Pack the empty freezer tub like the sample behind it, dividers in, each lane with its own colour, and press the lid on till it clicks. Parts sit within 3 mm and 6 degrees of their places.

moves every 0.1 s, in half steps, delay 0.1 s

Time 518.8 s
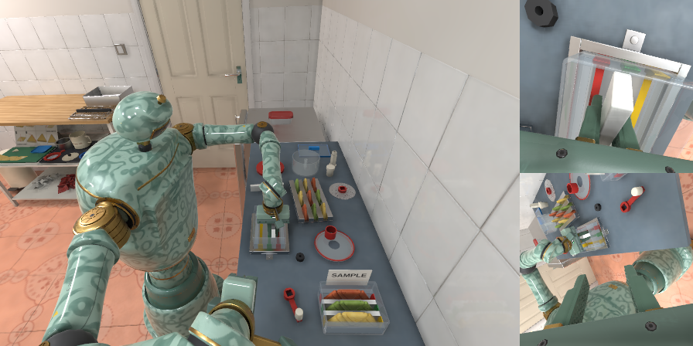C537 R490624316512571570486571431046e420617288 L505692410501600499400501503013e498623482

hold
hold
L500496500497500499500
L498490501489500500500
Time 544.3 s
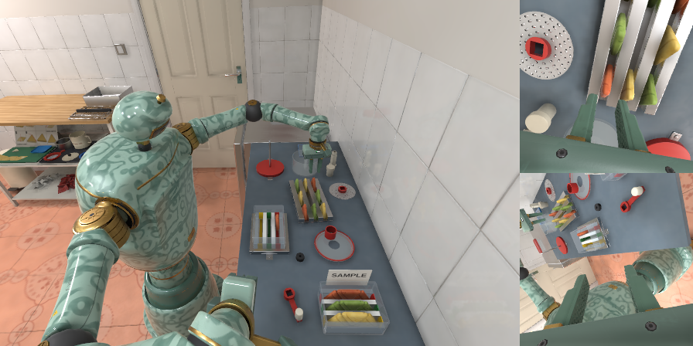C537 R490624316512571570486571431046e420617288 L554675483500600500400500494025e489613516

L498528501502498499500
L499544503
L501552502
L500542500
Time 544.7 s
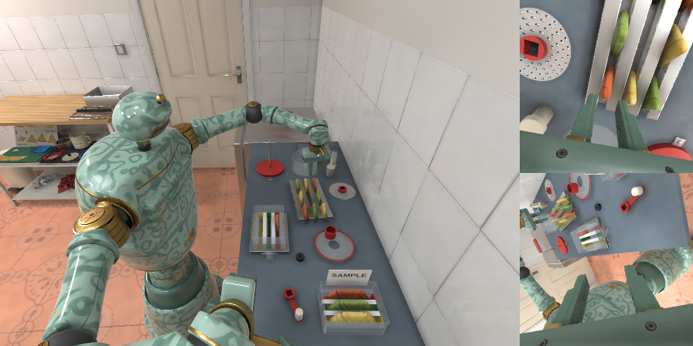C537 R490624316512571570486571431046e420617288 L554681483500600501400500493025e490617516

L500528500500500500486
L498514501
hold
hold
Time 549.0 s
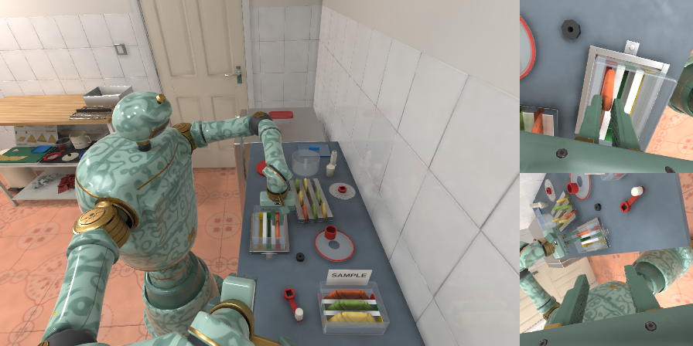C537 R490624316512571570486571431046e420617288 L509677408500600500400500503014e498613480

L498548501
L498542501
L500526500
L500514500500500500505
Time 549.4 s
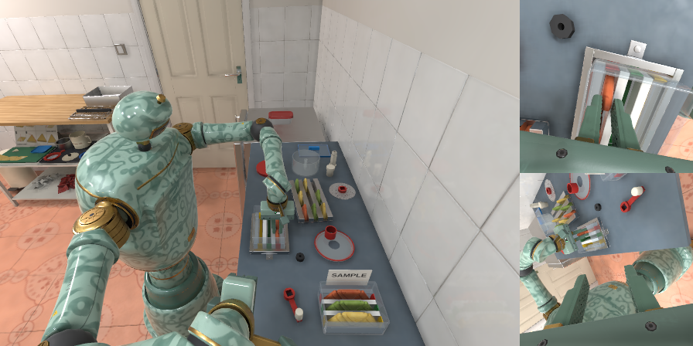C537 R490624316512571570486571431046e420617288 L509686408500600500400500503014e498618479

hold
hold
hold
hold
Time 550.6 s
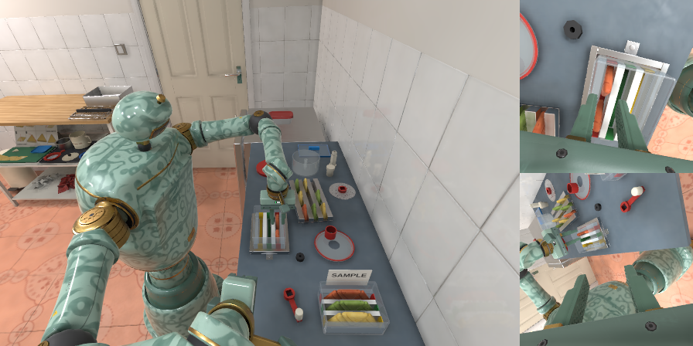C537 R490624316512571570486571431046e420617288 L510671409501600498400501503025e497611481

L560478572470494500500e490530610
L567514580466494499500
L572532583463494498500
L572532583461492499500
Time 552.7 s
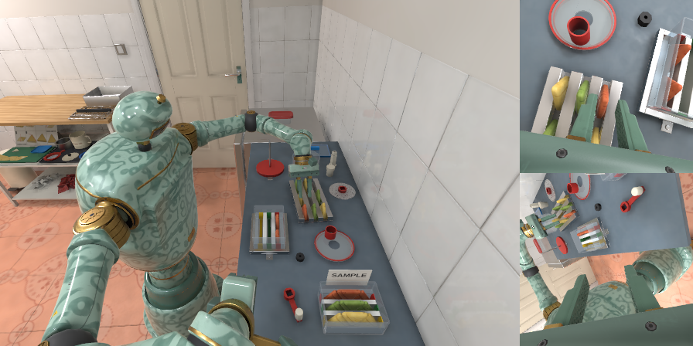C537 R490624316512571570486571431046e420617288 L538677441504586450400500493025e486630522

L500556500
L500550500
L498534501500500500486
L498516501
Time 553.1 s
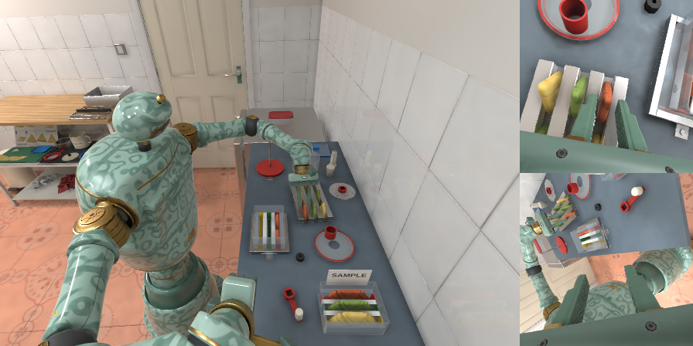C537 R490624316512571570486571431046e420617288 L538688441503586450400500494025e486635521

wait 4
L498504501
hold
L498500501
L498484501
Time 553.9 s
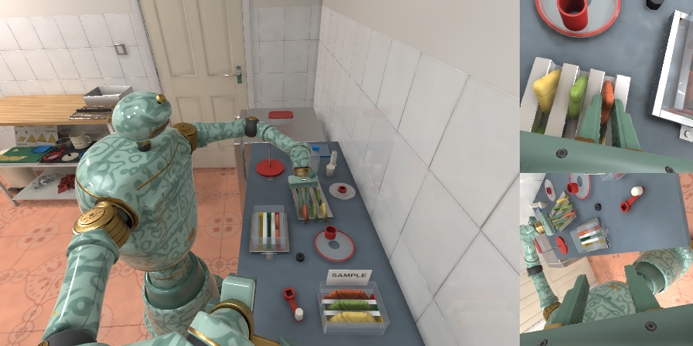C537 R490624316512571570486571431046e420617288 L538688441503586450400500494013e486635521

L498460501
L498422501
L495400498503500501500
L483404483515500501500
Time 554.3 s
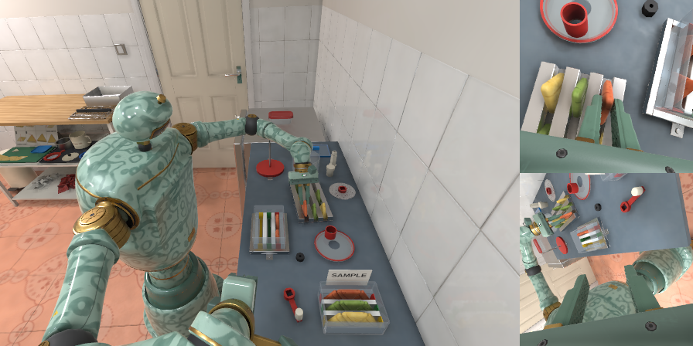C537 R490624316512571570486571431046e420617288 L538680441503586450400500494013e486631522

L468428465530502500500
L456462448545504501500
L446486439556506503500
L443498435562506501500
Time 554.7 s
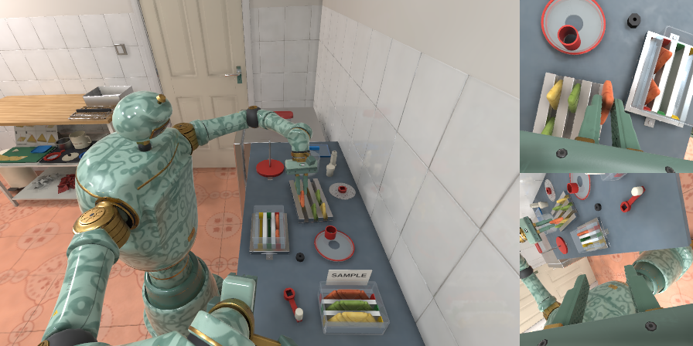C537 R490624316512571570486571431046e420617288 L532665435502594467400501495013e491618513

L440500434562504501500
L440498434562504501500
L440496434560506502500
L444496437556506501500
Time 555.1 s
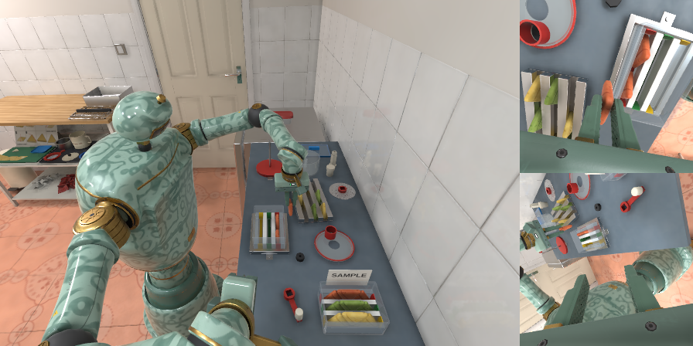C537 R490624316512571570486571431046e420617288 L520665421501599512400501499013e496605483

L450496444551504501500
L464496460537504502500
L476496475522502501500
L490498489510502499500
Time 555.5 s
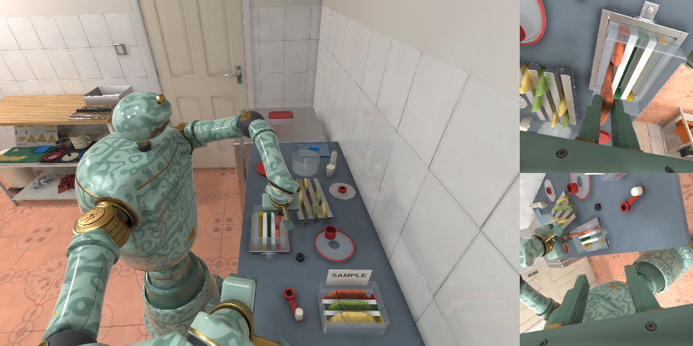C537 R490624316512571570486571431046e420617288 L511664409501589546400500502013e489599453

hold
L498500501500500500500
hold
hold
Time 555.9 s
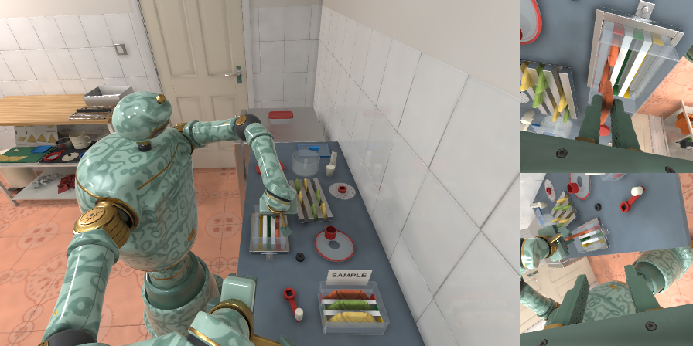C537 R490624316512571570486571431046e420617288 L509664408501587550400500503013e487599448

hold
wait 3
L501506515
L501516525500502500500
L501524532
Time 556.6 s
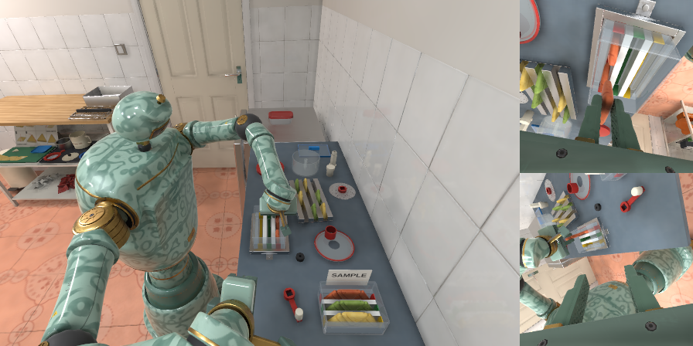C537 R490624316512571570486571431046e420617288 L509665410501587550400500503013e487599449

L501532532
L501540521
L499548509
L499550503
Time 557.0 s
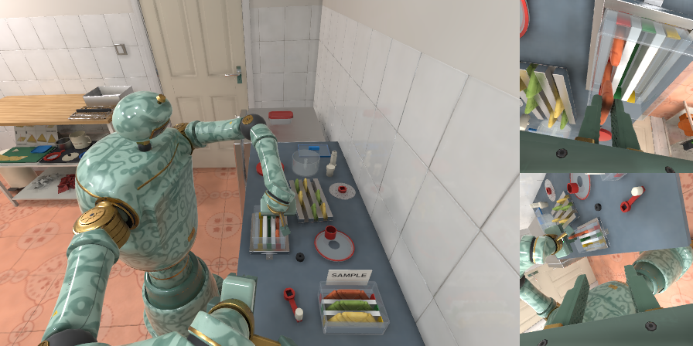C537 R490624316512571570486571431046e420617288 L510672415502587550400500504013e491602455

L500550500
L500542500
L498534501
L498520501
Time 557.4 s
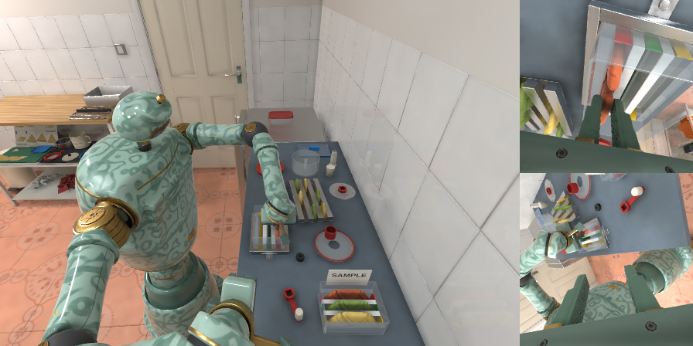C537 R490624316512571570486571431046e420617288 L510682415502587550400500504013e492609454

L498510501502500499510
L501504502502500499505
L501502504500500500500
L499502503
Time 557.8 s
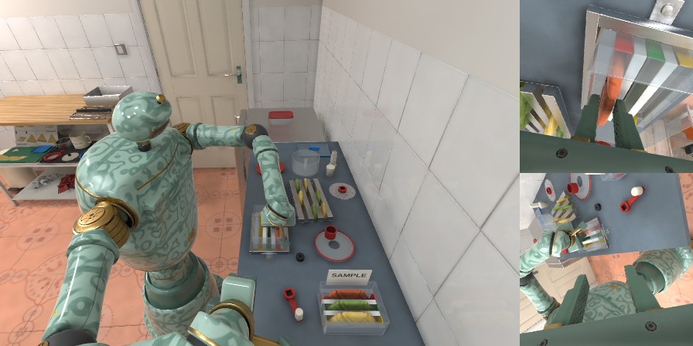C537 R490624316512571570486571431046e420617288 L510684415502586550400500504019e492611454

hold
hold
L499478503
L499452503
L499416503
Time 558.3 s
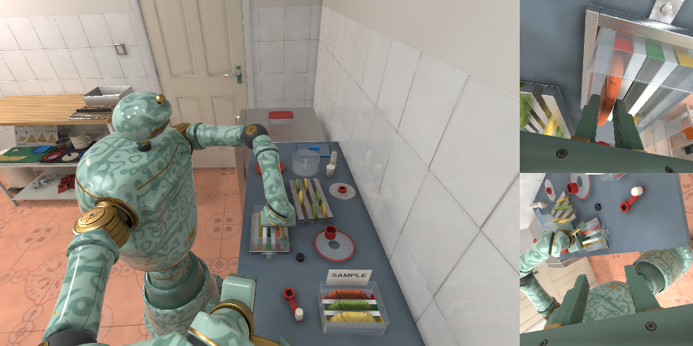C537 R490624316512571570486571431046e420617288 L510682415502586550400500504019e492608454

L503398508498500501506
L529412534489498500500
L559448564481496500500
L577488585475494501500
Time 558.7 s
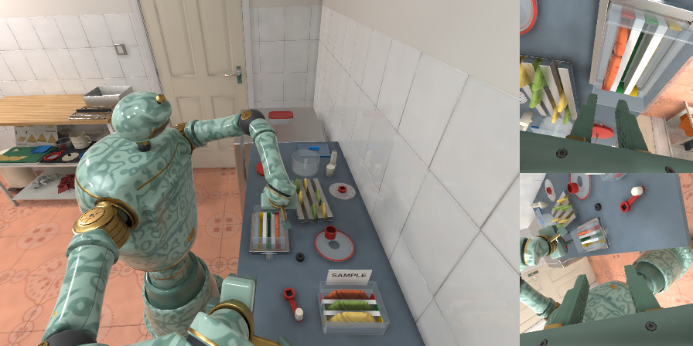C537 R489624316512571570486571431046e420617288 L514664419502589546400501503025e492596465

L584514591472494499500
L585526591472494499500
L585528591472494499500e510544600
L585528591472494499500
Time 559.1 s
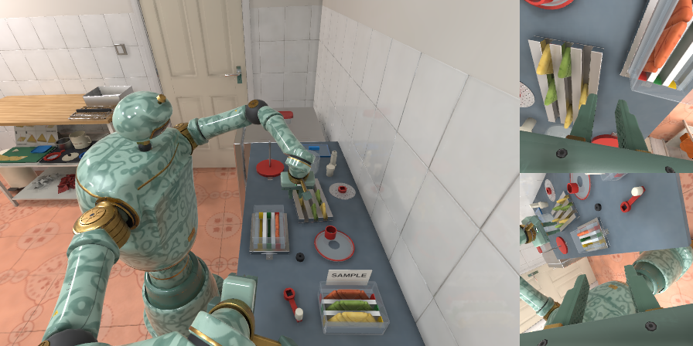C537 R490624316512571570486571431046e420617288 L529666436500596530400500499025e494600482

L585528591472494499500
L582524586473496497500
L572522576476496498500
L554514557482496498500
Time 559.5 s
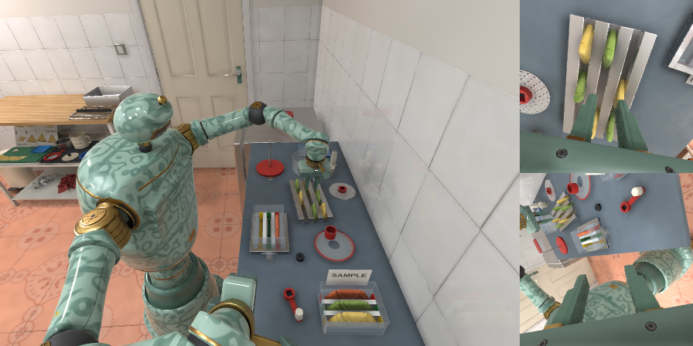C537 R490623316512571570486571431046e420617288 L549673456500600507400500495025e495611501

L536508534489498498500
L516504515
hold
hold
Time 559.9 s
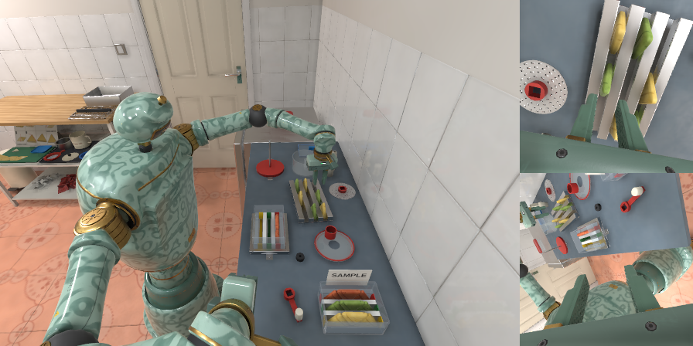C537 R490624316512571570486571431046e420617288 L556675463500600500400500494025e494613502

hold
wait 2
L499498498
hold
L497498499
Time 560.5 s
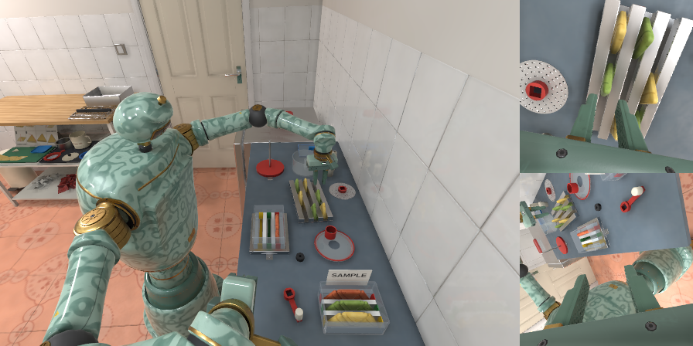C537 R490624316512571570486571431046e420617288 L556675463500600500400500494025e494613502

hold
hold
L500512500498498501500
L500528500
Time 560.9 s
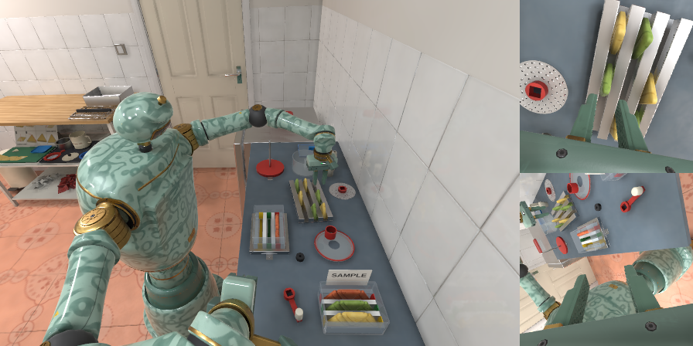C537 R490624316512571570486571431046e420617288 L556675463500600500400500493025e494613502

L500544500
L500550500
L498542501
L500528500500500500486
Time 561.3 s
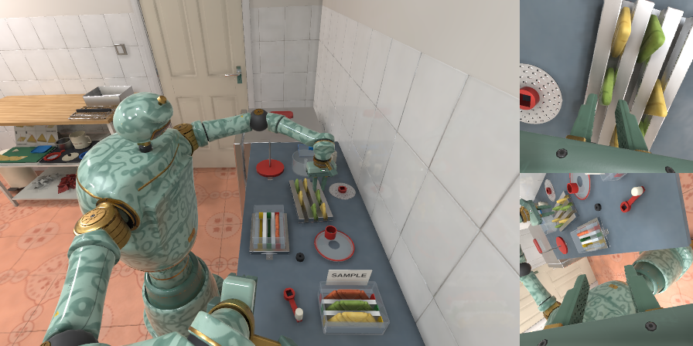C537 R490624316512571570486571431046e420617288 L556684463500600500400499493025e495618502

L500514500
hold
hold
hold
hold
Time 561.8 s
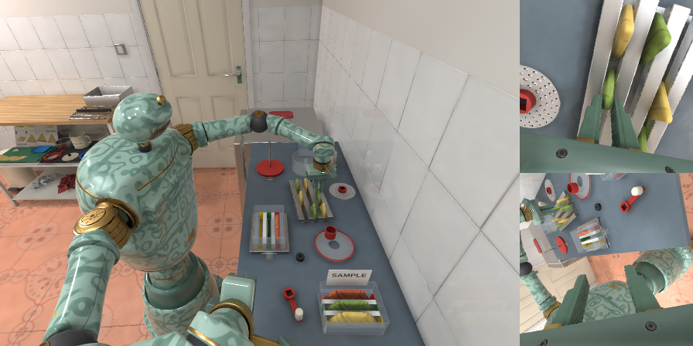C537 R489624316512571570486571431046e420617288 L556686463500600500400500493014e495619502

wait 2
L498502501500500500500
L498486501
L498462501
L497424499
L490400495
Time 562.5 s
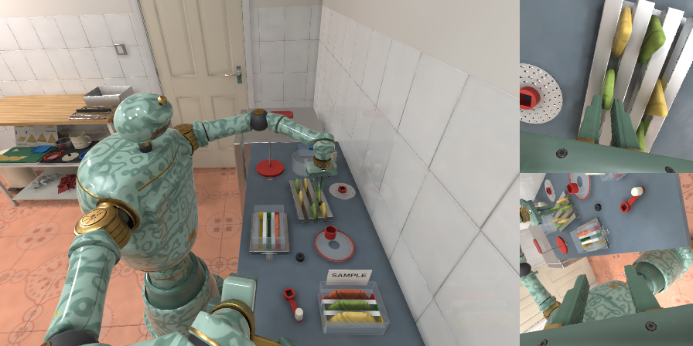C537 R490624316512571570486571431046e420617288 L556681463500600500400500493014e495617502

L467402478500502500500
L437424461
L412462444500504500500
L398492435501506502500
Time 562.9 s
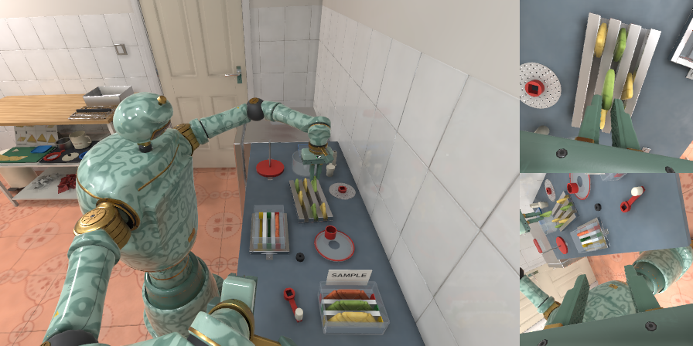C537 R490624316512571570486571431046e420617288 L547663457500600500400500494014e492607505

L392506430501506502500
L392508430501506502500
L390508429498506501500
L390510431499506503500
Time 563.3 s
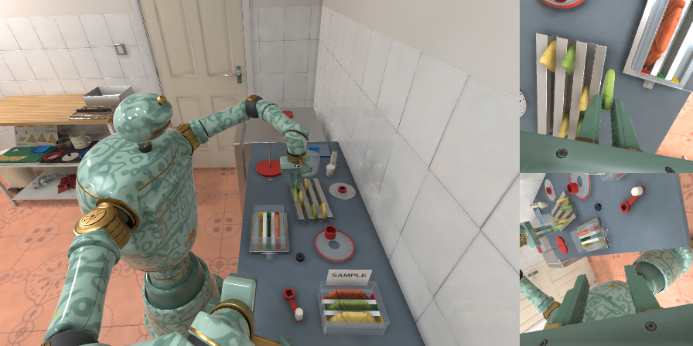C537 R490624316512571570486571431046e420617288 L523664441501600500400501499014e491605507

L398510435499506503500
L411508441
L433506456500502500500
L456504473500502500500
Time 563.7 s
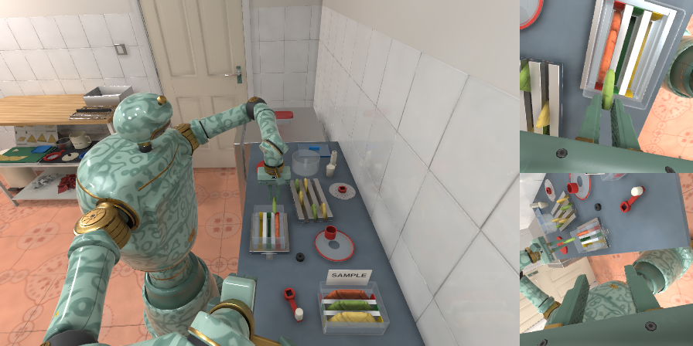C537 R490624316512571570486571431046e420617288 L506665430500600500400500502014e493605502

L479502488
L492500496
hold
hold
L499512503496502501500
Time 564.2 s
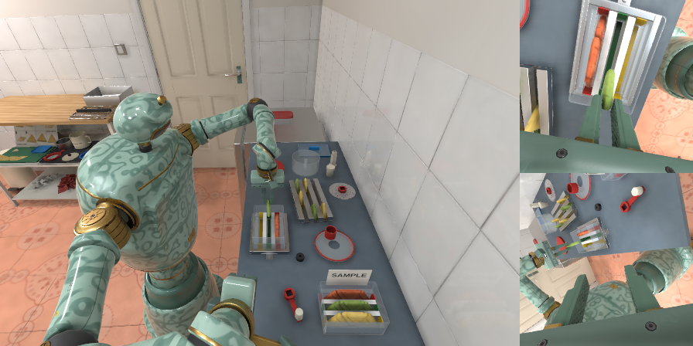C537 R490624316512571570486571431046e420617288 L502666427500600500400500502014e494605500

L498528507494502500500
L498544507
L499552504
L498554501
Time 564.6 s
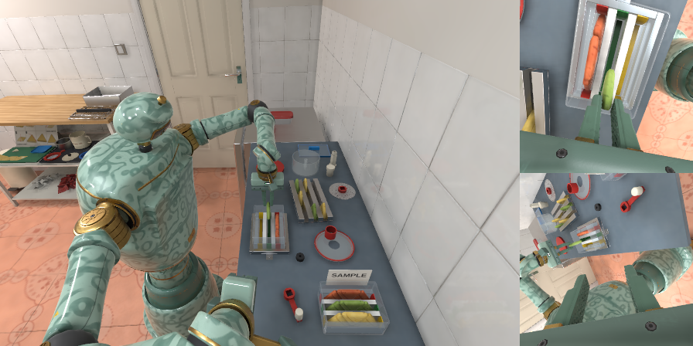C537 R490624316512571570486571431046e420617288 L502671428500600497400500503014e494609502

L497552499
L500548500
L500542500
L500528500
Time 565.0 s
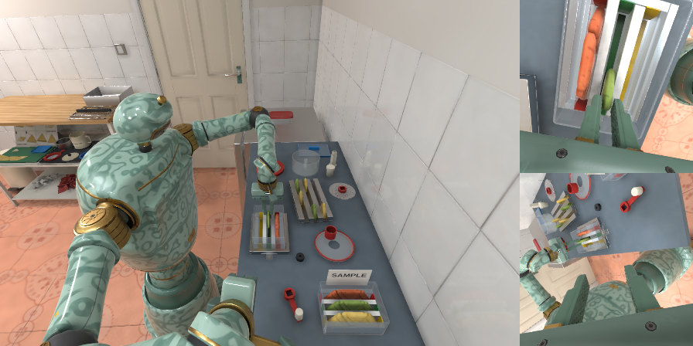C537 R490624316512571570486571431046e420617288 L502682428500600497400500503014e495616501

L498512501499500498505
hold
L501502502500500500500
hold
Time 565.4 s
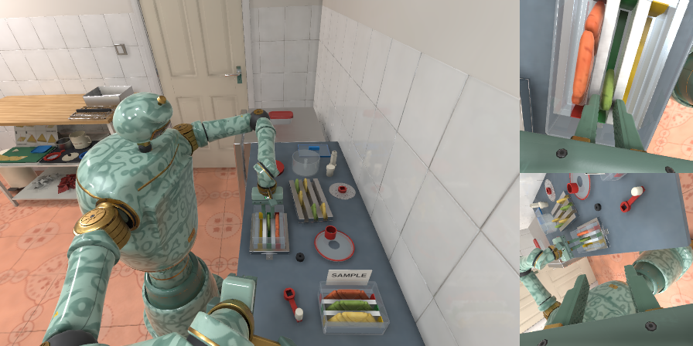C537 R490624316512571570486571431046e420617288 L502686428501600497400501503019e495618501

hold
hold
hold
L498480501
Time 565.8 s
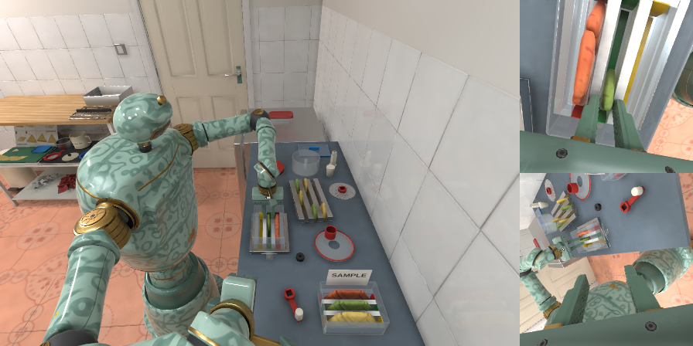C537 R490624316512571570486571431046e420617288 L502686428500600497400500503019e495618501

L498456501
L498424501
L502404506500500500506
L518410534
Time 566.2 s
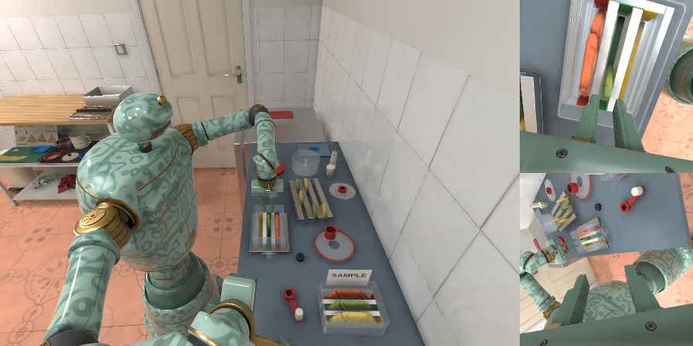C537 R490624316512571570486571431046e420617288 L502675428501600497400501503021e495613502

L538436565501496502500
L553474589503494501500
L562508601502494499500
L565524604502494499500
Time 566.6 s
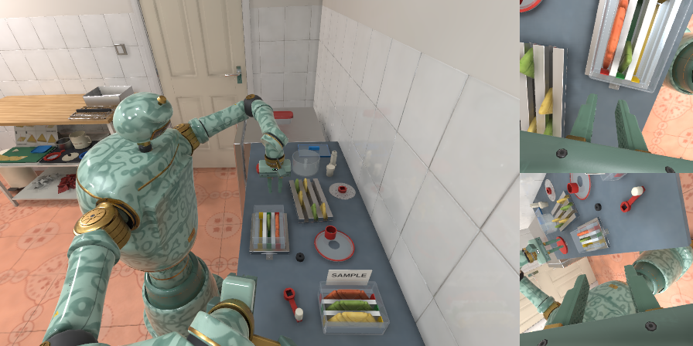C537 R490624316512571570486571431046e420617288 L510665442500600498400500501025e489606512

L566526606503494501500
L566524606503494501500
L565524604502494499500
L560524597
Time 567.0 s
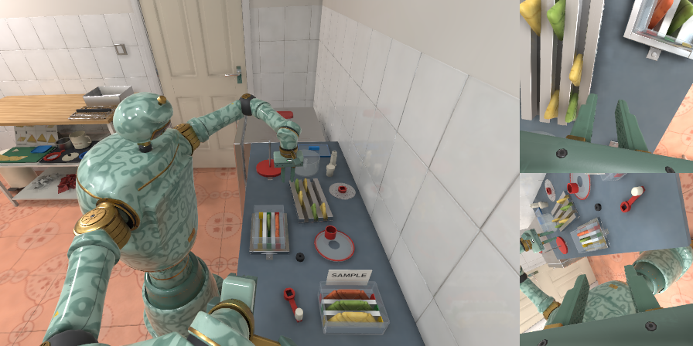C537 R490624316512571570486571431046e420617288 L524670465499600498400499496025e483609524

L552522587504496499500
L540514564504496499500
L525508540
L510504517
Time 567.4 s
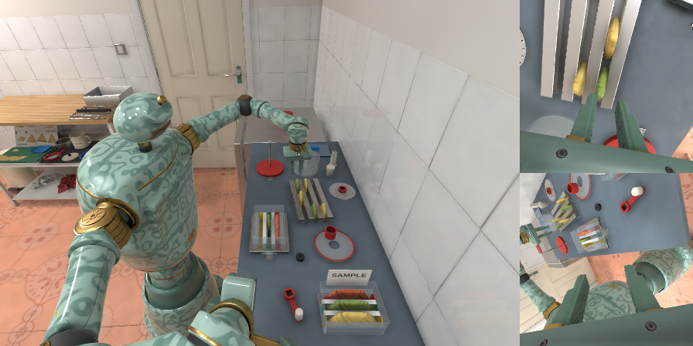C537 R490624316512571570486571431046e420617288 L534674481500600500400500494025e480612529

hold
hold
L500498500
L500500500500498500500
L500512500
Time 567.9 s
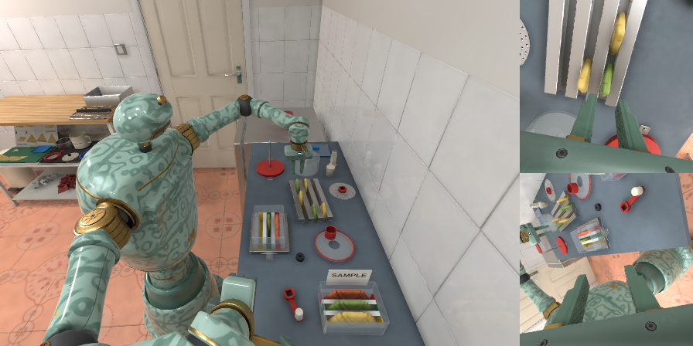C537 R490624316512571570486571431046e420617288 L535674482500600500400500493025e480612529

L500528500
L501544502
L503552501
L500544500
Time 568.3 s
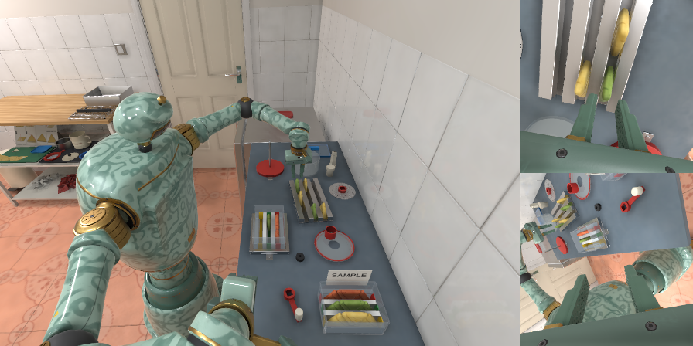C537 R490624316512571570486571431046e420617288 L535681482500600500400500493025e480615529

L498530501499498498486
L498512501
L498506501500500500500
hold
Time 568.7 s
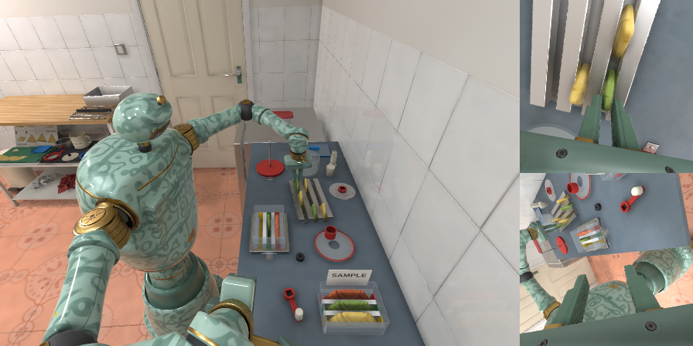C537 R489623316512571570486571431046e420617288 L535686482501600500400501492014e481618529

hold
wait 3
L498502501
L498484501
L498458501
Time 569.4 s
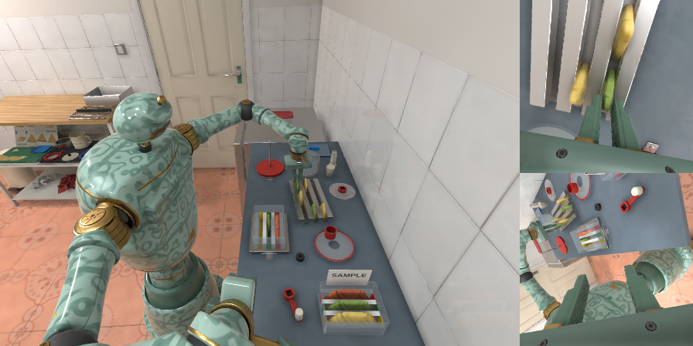C537 R490624316512571570486571431046e420617288 L535686482500600500400500492014e481618529

L499418498
L495394491
L481398464500502500500
L467420431
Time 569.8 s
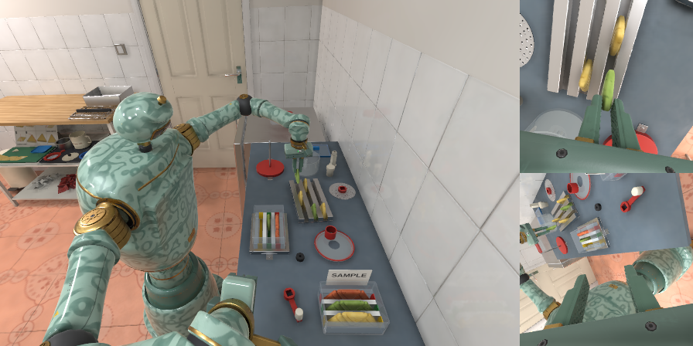C537 R490623316512571570486571431046e420617288 L535669481501600500400501492014e480612529

L455452404501504502500
L447476387501506502500
L442494380500506500500
L442500380500504500500e534488435
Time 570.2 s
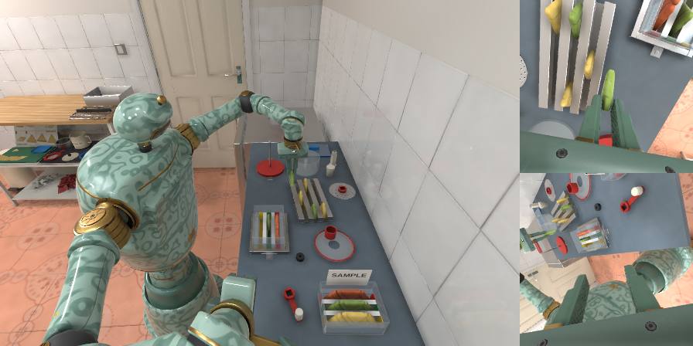C537 R490624316512571570486571431046e420617288 L525660460500600500400500496014e484605522

L442504380498504501500
L444508380498504501500
L444514380498506501500
L447516381
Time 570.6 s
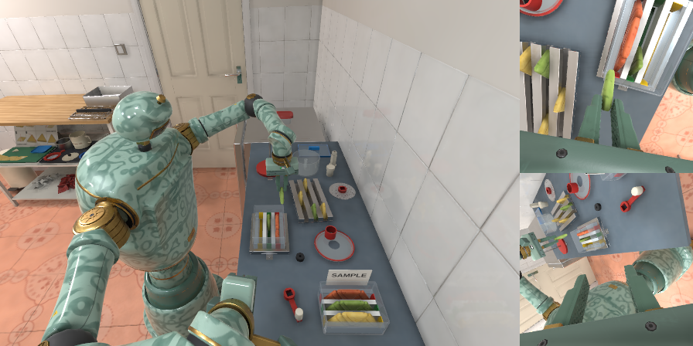C537 R490624316512571570486571431046e420617288 L514661435500600501400500499014e491604507

L449520387498504501500
L453520398498504501500
L465516425498504501500
L479510452
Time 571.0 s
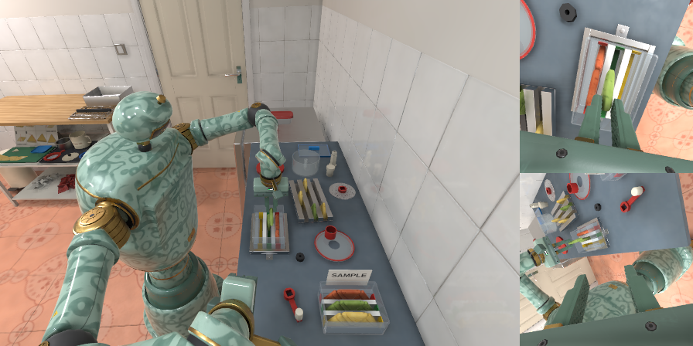C537 R490624316512571570486571431046e420617288 L502665411500600500400500502014e496606484

L490504478
hold
hold
hold
hold
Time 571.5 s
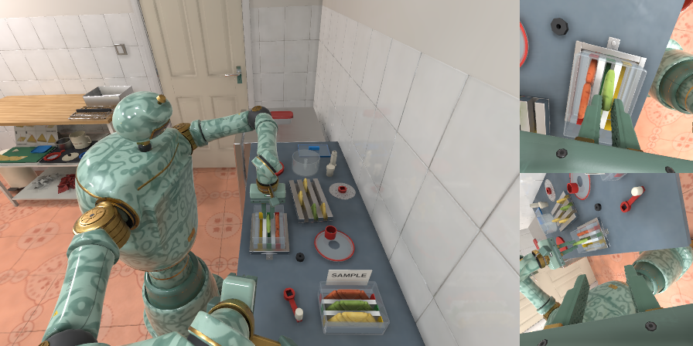C537 R490624316512571570486571431046e420617288 L501666408500600500400500502014e496606481

L499514503499502498500
L499528503499502496500
L499542503
L498550501
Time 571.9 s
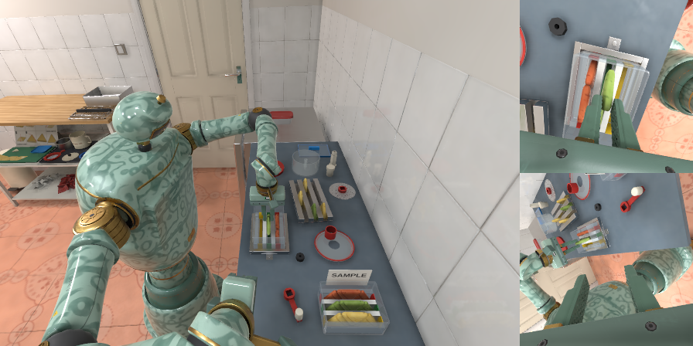C537 R490624316512571570486571431046e420617288 L501670408501600499400501503014e497608482

L498554501
L500554500
L500548500
L500542500
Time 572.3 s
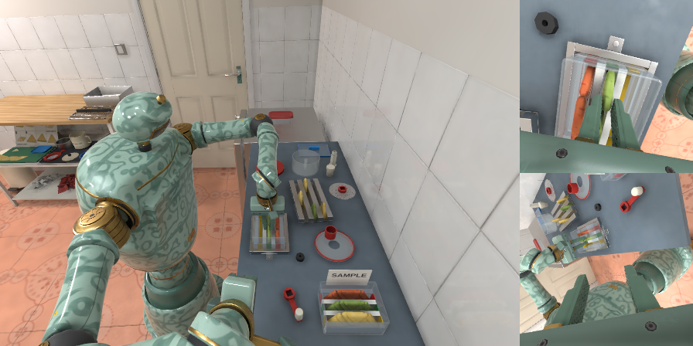C537 R490624316512571570486571431046e420617288 L501681408501600499400501503014e498614481

L498528501
L498512501500500500505
L499504503
hold
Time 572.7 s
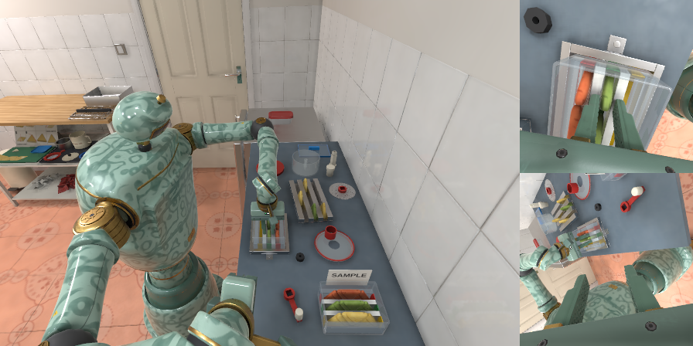C537 R490624316512571570486571431046e420617288 L501686408501600499400501503019e498618481

L500500500
hold
hold
hold
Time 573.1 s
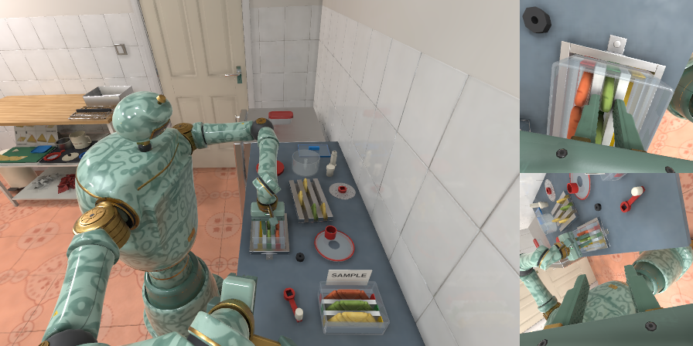C537 R490624316512571570486571431046e420617288 L501686408501600499400501503019e498618481

hold
hold
hold
L498476501
L499448503
